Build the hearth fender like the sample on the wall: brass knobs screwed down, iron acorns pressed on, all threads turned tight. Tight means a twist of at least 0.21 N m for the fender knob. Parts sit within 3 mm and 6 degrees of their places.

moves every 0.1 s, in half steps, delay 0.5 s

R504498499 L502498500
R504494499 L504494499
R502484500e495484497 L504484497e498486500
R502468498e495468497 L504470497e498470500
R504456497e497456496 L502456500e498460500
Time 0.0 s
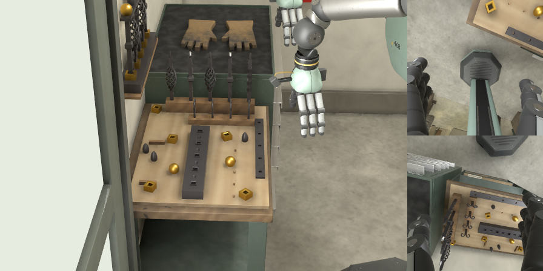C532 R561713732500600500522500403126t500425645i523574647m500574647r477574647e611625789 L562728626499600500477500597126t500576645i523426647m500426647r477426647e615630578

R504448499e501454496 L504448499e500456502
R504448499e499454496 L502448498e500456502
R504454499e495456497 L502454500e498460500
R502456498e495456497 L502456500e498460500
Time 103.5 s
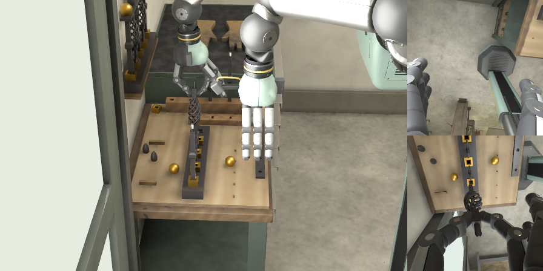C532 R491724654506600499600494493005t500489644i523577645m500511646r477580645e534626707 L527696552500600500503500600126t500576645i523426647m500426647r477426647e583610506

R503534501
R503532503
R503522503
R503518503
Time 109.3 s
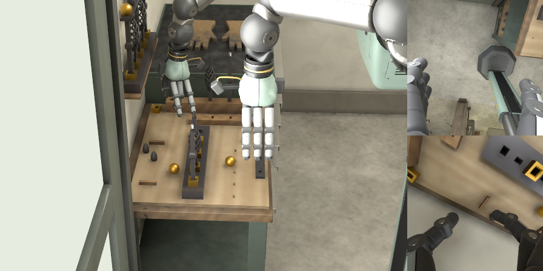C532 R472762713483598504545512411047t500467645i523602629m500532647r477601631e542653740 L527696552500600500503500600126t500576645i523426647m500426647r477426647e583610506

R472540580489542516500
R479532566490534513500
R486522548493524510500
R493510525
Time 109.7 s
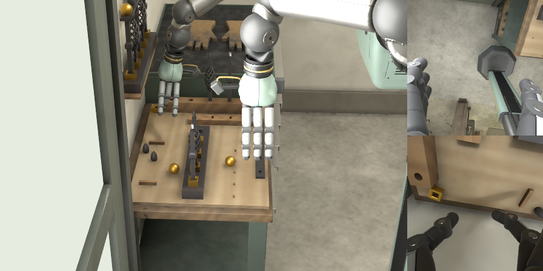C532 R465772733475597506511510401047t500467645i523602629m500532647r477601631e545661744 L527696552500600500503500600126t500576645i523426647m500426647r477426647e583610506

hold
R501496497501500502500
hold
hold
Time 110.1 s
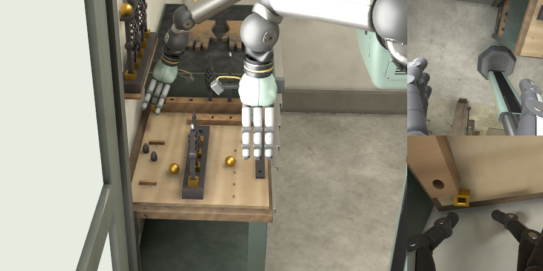C532 R459781751467594508480502402047t500467645i523602629m500532647r477601631e547671744 L527696552500600500503500600126t500576645i523426647m500426647r477426647e583610506

hold
hold
R501498497
hold
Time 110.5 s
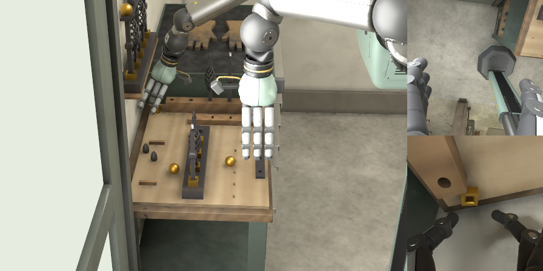C532 R458782754465593509475500403047t500467645i523602629m500532647r477601631e547674743 L527696552500600500503500600126t500576645i523426647m500426647r477426647e583610506

R503498497
hold
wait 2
R509514505t500503500m500496500r500502498
R513530510t500505500m500495500
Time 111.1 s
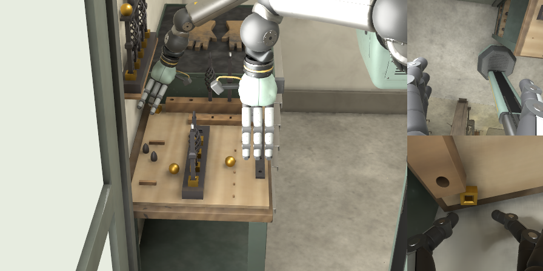C532 R458782754465593509475500403047t500467645i523602629m500532647r477601631e547674743 L527696552500600500503500600126t500576645i523426647m500426647r477426647e583610506

R513538510m500495500
R507532506498500501500t500505500m500495500
R508524503t500505500m500495500
R504514500t500505500m500495500
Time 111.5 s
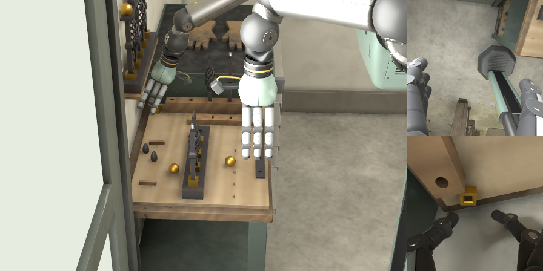C532 R458783754465593509475500403047t500467645i523602629m500531647r477601631e547674743 L527696552500600500503500600126t500576645i523426647m500426647r477426647e583610506

Rt500505500m500495500
Rt500505500m500495500
Rt500505500m500495500
Rt500501500m500499500
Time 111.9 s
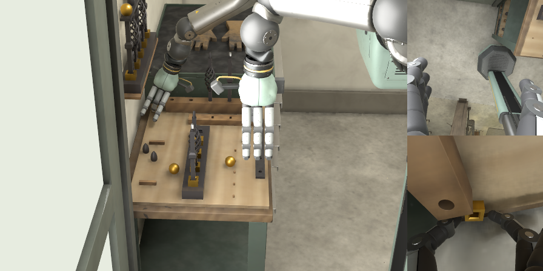C532 R460791755465593509475500403036t500472645i523602629m500526647r477600631e547679741 L527696552500600500503500600126t500576645i523426647m500426647r477426647e583610506

Rt500508497i500498502m500488495r500501499
Rt500515494i500494505m500476489r500498502
Rt500521491m500469484r500495504
R504494498500498500500t500515495i500494505m500478491r500493505
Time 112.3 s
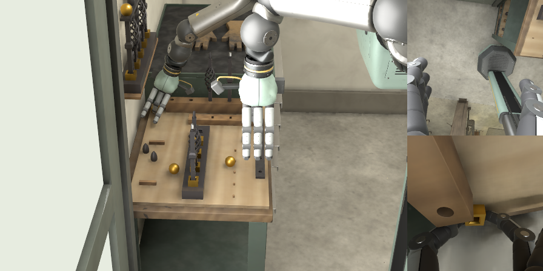C532 R460792755465593509475500403026t500477645i523602629m500520647r477600631e547680740 L527696552500600500503500600126t500576645i523426647m500426647r477426647e583610506

R505476491501492497500t500508498i500494505m500487496r500493505
R508458483503482497500i500493505r500493505
R516460462503460492500t500509497i500493505m500485495r500493504e495456513
R528472444505440487500r500494504
R537478436505430487500t500512496i500495503m500482493r500496503
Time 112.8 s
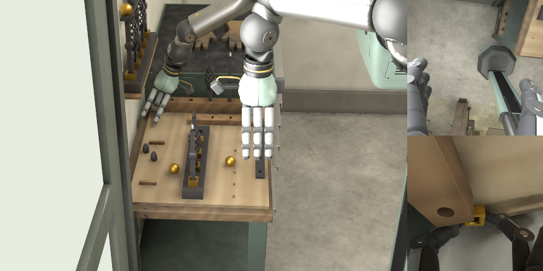C532 R460792755465593509475500403022t500478644i523598633m500518646r477598634e547680740 L527696552500600500503500600126t500576645i523426647m500426647r477426647e583610506

R547482438503426488500t500514495i500497502m500479491r500496502
R552482440501426488500t500516494m500476490r500499500
R552482440499428492500t500518493i500498501m500473488r500501499e501478508
R554484439495428493500t500520492i500499500m500471486r500498501e508486509
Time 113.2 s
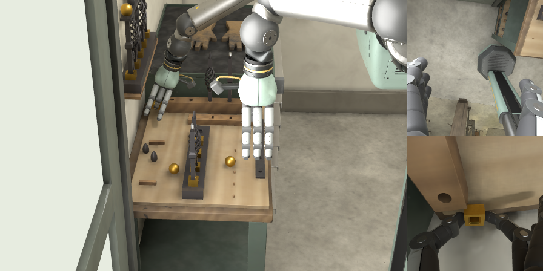C532 R461786751468595504491502400023t500478645i523590639m500519646r477589640e547674743 L527696552500600500503500600126t500576645i523426647m500426647r477426647e583610506

R557486440492426497500e509490511
R557486440491426500500i500498501e508490509
R558488442490426502500i500496502e508492508
R558488442487428506500e506492508
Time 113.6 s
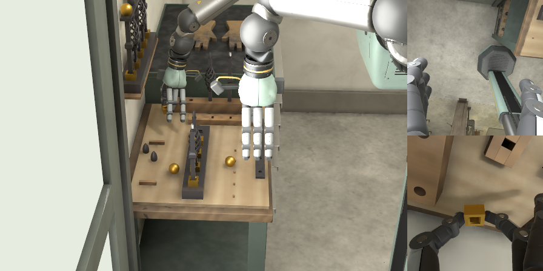C532 R470782737478597492544503410022t500478645i523587641m500518646r477583643e547665746 L527696552500600500503500600126t500576645i523426647m500426647r477426647e583610506

R558490444486430508500e503492507
R548498455488444507500i500497501r500499500e504508505
R533506466490460507500e503520501
R520506480493478503500
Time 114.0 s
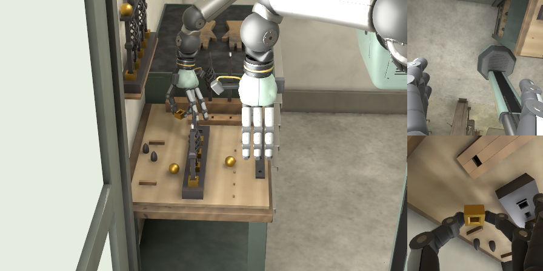C532 R483779722491597477588497452022t500478644i523584642m500518646r477582644e550662750 L527696552500600500503500600126t500576645i523426647m500426647r477426647e583610506

Ri500498501r500497501
hold
hold
R504510505501502497500
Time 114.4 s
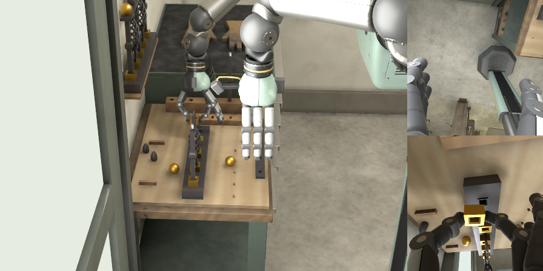C532 R494778710500594466600499497022t500478644i523580644m500518646r477581644e552662752 L527696552500600500503500600126t500576645i523426647m500426647r477426647e583610506

R506522508503504497500
R506524508503506497500
R502516505
R503512501
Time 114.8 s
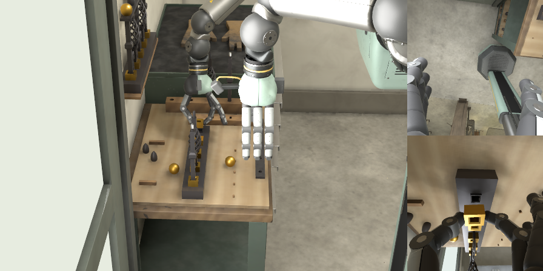C532 R495779709501593464600500503022t500478644i523578645m500518646r477578645e552663752 L527696552500600500503500600126t500576645i523426647m500426647r477426647e583610506

R504510500
hold
R504506500
hold
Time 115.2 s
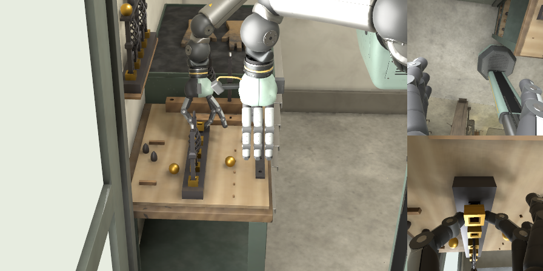C532 R496783710502594465600498501022t500478644i523578645m500518646r477578645e551665751 L527696552500600500503500600126t500576645i523426647m500426647r477426647e583610506

hold
R505490502
R505478502
R503480501
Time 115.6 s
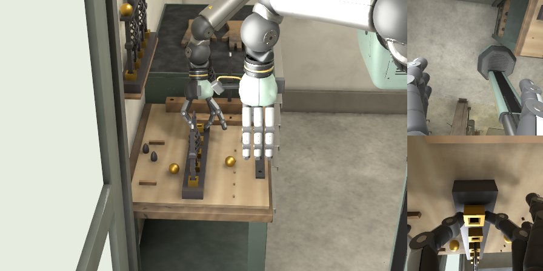C532 R496784710502594465600498500022t500478644i523578645m500518646r477578645e551666750 L527696552500600500503500600126t500576645i523426647m500426647r477426647e583610506

hold
hold
hold
R501506497501500502500
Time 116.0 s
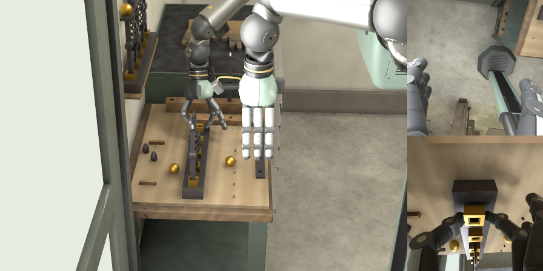C532 R496784710502594465600498500022t500478644i523578645m500518646r477578645e551666751 L527696552500600500503500600126t500576645i523426647m500426647r477426647e582610506

R503514497500502504500
R504516498
R504512500
hold
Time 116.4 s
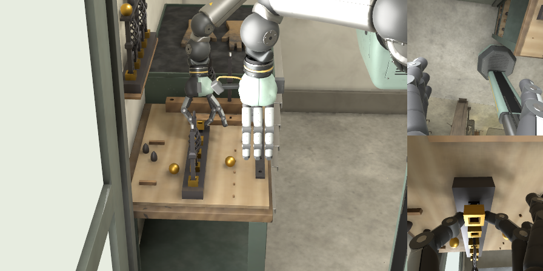C532 R496782710502594465600498500022t500478644i523578645m500518646r477578645e552664752 L527696552500600500503500600126t500576645i523426647m500426647r477426647e583610506

R502500499
hold
hold
Rt500516494m500479491
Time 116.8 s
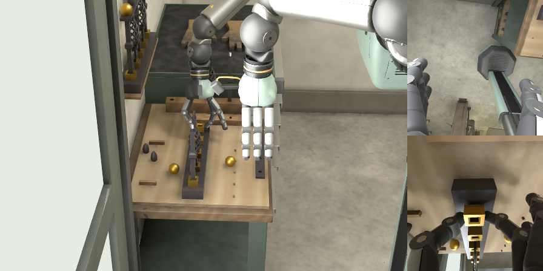C532 R496784710500594465600500499022t500478644i523578645m500518646r477578645e552666752 L527696552500600500503500600126t500576645i523426647m500426647r477426647e583610506

R503496501t500505499m500492498
Rt500499500m500500501
Rm500500499
R502498499m500500499
R502496499t500499499m500500499
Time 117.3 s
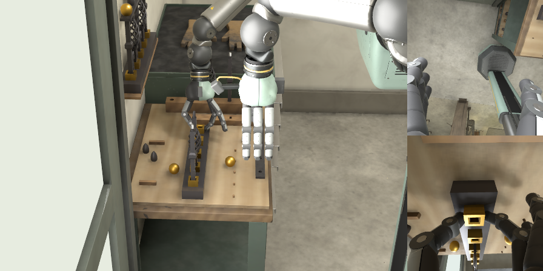C532 R496785710500594465600500499022t500478644i523578645m500518646r477578645e552666752 L527696552500600500503500600126t500576645i523426647m500426647r477426647e583610506

R505476502501508497500t500497500m500502500
R509458505504520494500t500493500i500508496m500507500r500508496
R516458511505542487500i500514492m500507500r500516491
R522468516506562480500t500497500i500514492r500517490
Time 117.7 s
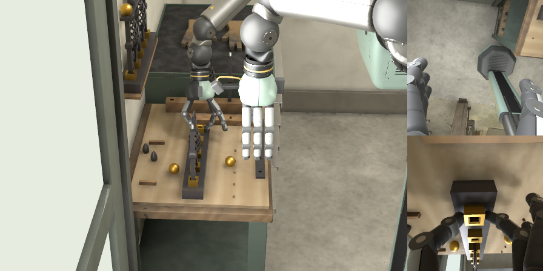C532 R496785710500594465600500499025t500476645i523578645m500520647r477578645e552666752 L527696552500600500503500600126t500576645i523426647m500426647r477426647e583610506

R528476518507572477500i500513491r500515490e525490522
R532482519507574477500i500511492r500510492
R534486518506572480500i500509493r500506495
R536488517506572480500i500506495r500504497
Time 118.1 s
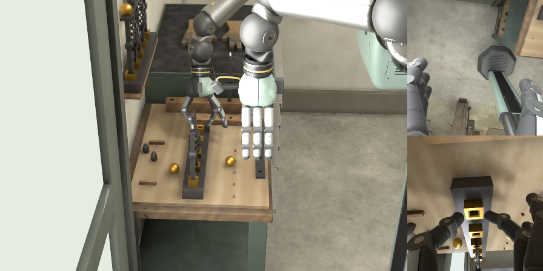C532 R497780711499594467599497488034t500472645i523581644m500524646r477582643e555663755 L526696552500600500503500600126t500576645i523426647m500426647r477426647e583610506

R534488518507574482500
R534488518507574482500i500502498r500501499
R536490517506574484500
R535490515505574487500e525496517
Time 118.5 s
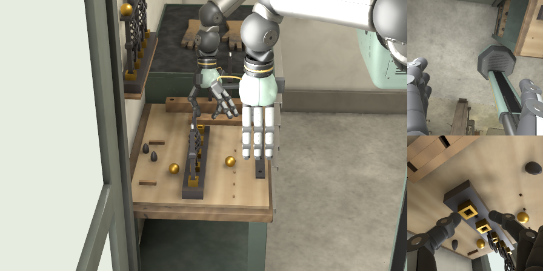C532 R502775714498596472582486445039t500470645i523596634m500527646r477598633e560662760 L527696552500600500503500600126t500576645i523426647m500426647r477426647e583610506

R536490517505576487500
R533488516505574487500
R536490517505574487500
R535490515504574489500
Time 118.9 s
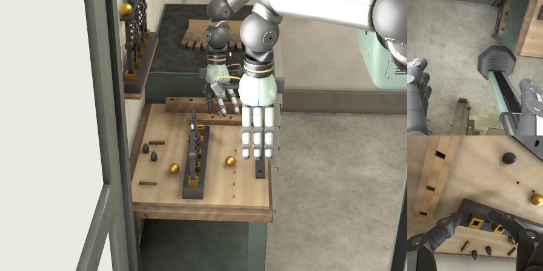C532 R509773718497598478538481410039t500470645i523602630m500527646r477602629e566663765 L527696552500600500503500600126t500576645i523426647m500426647r477426647e583610506

R536492517505576491500
R536492517504576494500e522496510
R536492517504576494500
R536492517504576494500
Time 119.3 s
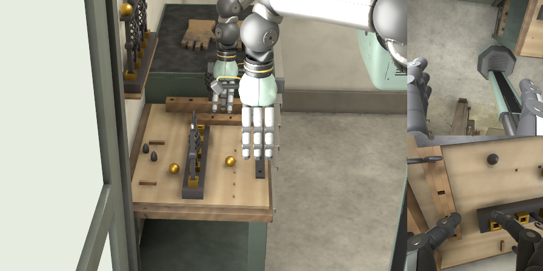C532 R516771722496599485482484403039t500470645i523602629m500527646r477602629e573662769 L527696552500600500503500600126t500576645i523426647m500426647r477426647e583611506

R537498514503574497500
R538500516504576498500
R536502517504574498500
R531502515502566499500
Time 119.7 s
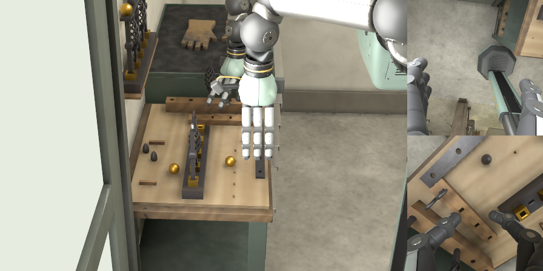C532 R525769726495600492427490432039t500470645i523602629m500527646r477602629e580662773 L527696552500600500503500600126t500576645i523426647m500426647r477426647e582610506

R519500509500540500500
R510500502500514500500
hold
hold
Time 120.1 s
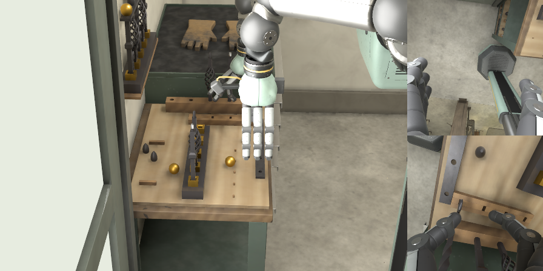C532 R531768730494600497403493475039t500470645i523602629m500527646r477602629e585662774 L527696552500600500503500600126t500576645i523426647m500426647r477426647e582610506

R503514501t500501500m500499500
R504528505t500505500m500496500
R507538506e489506496
R507540506t500505500m500496500
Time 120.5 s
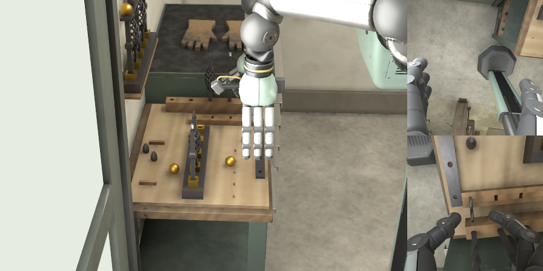C532 R535769732493600500400493507039t500470645i523602629m500527646r477602629e588662776 L527696552500600500503500600126t500576645i523426647m500426647r477426647e582610506

R503536503t500504500m500496500
R503530501t500504500
R502520499t500504500m500496500
R502510499t500504500
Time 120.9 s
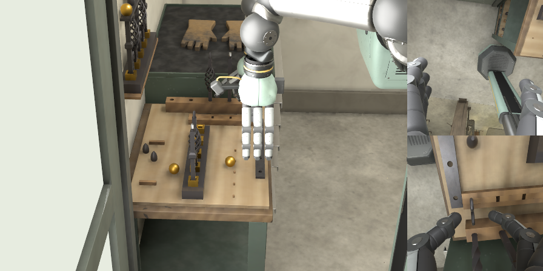C532 R536772732493600500400493506037t500472645i523602629m500526646r477602629e588663775 L527696552500600500503500600126t500576645i523426647m500426647r477426647e582610506

R502504499t500504500m500496500
R502500499t500504500
Rt500504500m500496500
Rt500504500
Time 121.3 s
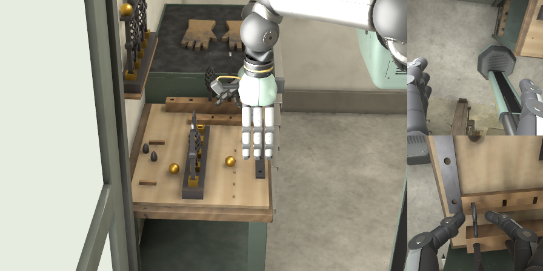C532 R536780733494600500400494506027t500477645i523602629m500522646r477602629e586665774 L527696552500600500503500600126t500576645i523426647m500426647r477426647e582610506

Rt500504500m500496500
Rt500504500
Rt500504500m500496500
Rt500504500m500496500
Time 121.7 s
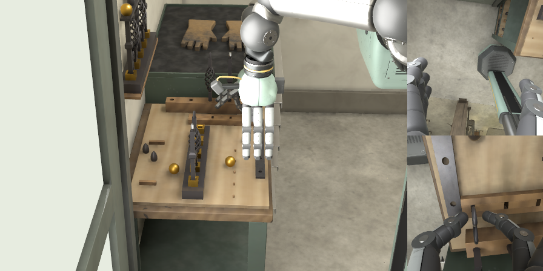C532 R536782733494600500400493506018t500482645i523602629m500517646r477602629e585666774 L527696552500600500503500600126t500576645i523426647m500426647r477426647e582610506

Rt500504500
R502494499t500504500m500496500
R503476501t500499500m500501500
R502458499t500506497i500499502m500489495r500498502
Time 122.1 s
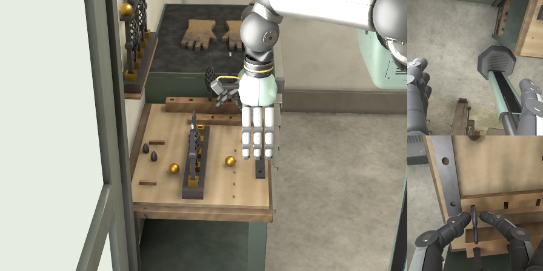C532 R536782733493600500400493506010t500486645i523602629m500514646r477602629e585666774 L527696552500600500503500600126t500576645i523426647m500426647r477426647e582610506

R500448496t500514493i500497503m500478488r500494505
R495450489502500499500t500519489i500494505m500471483r500494505
R473462468504500498500t500519490i500494505m500473485r500494505
R449476448504500498500i500494505r500494505
